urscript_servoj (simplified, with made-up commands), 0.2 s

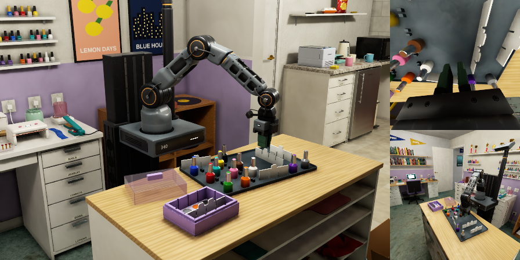R joints -22 41 88 1 55 18, 529 194 107, -5 -1 -100, -6 100 -1, 14. Torso joints 577. Base. Camera 1461 -971 622, -72 62 -30, 65 76 0
servoj([-0.3882, 0.7092, 1.5314, 0.0142, 0.9535, 0.3209])
rq_move(218)
set_torso([0.577])
set_base([0.000, 0.000, 0.0000])

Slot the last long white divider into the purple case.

servoj([-0.4812, 0.7122, 1.5415, 0.0138, 0.8999, 0.5712])
set_base([0.000, 0.000, 0.0003])
